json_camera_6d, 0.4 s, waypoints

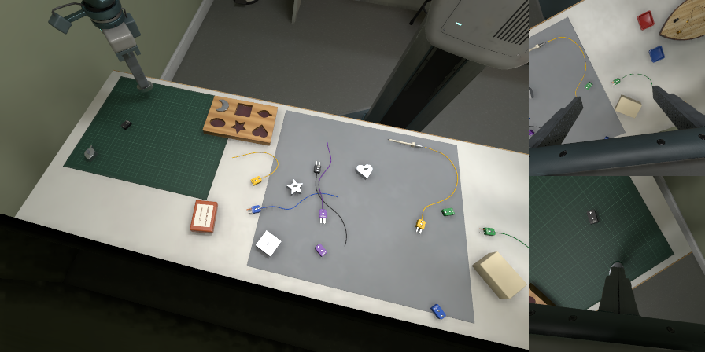R -323 -251 677, -3 42 91, -54 -77 34, 0. L 528 41 425, -3 42 91, 88 45 -18, 128. Base. Camera 1359, 3 -42 -91
{"right": {"position": [-0.323, -0.251, 0.677], "rotation": [-0.840, 0.481, -0.250, -0.542, -0.768, 0.342], "gripper": 0.000}, "left": {"position": [0.528, 0.041, 0.425], "rotation": [0.480, -0.790, 0.380, 0.877, 0.445, -0.182], "gripper": 0.128}, "base": [0.000, 0.000, 0.000]}

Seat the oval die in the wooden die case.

{"right": {"position": [-0.292, -0.244, 0.655], "rotation": [-0.901, 0.385, -0.202, -0.434, -0.821, 0.370], "gripper": 0.000}, "left": {"position": [0.528, 0.041, 0.425], "rotation": [0.480, -0.790, 0.381, 0.877, 0.446, -0.181], "gripper": 0.128}, "base": [0.000, 0.000, 0.000]}
